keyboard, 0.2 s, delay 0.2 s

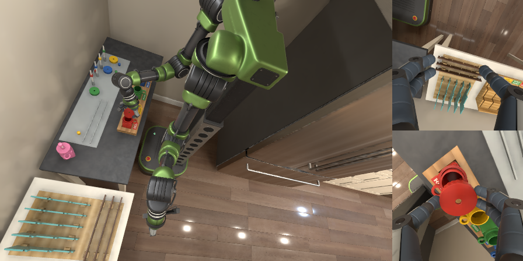R -60 1014 559, -6 100 1, -81 -6 58, 52, tips 0 -35 145, 12 34 147, -12 35 147. L 99 822 10, 0 100 0, 9 0 -100, 70, tips 0 44 146, 12 -43 147, -12 -43 147. Base. Camera 2012, 30 85 43, 94 -33 0

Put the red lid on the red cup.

R> x15
